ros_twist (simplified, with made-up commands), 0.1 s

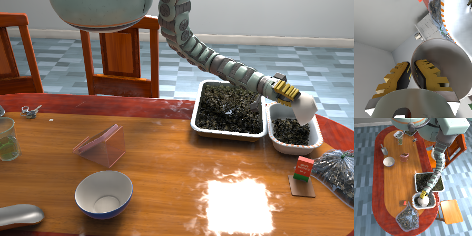R 634 -215 175, 70 -71 5, 38 31 -87, 6. Camera 338 -1132 736, -6 81 -58, 100 8 0

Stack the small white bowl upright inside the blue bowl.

twist: {linear: {x: 0.000, y: 0.000, z: 0.000}, angular: {x: 0.00, y: 0.00, z: 0.00}}
gripper: {position: 0.000}
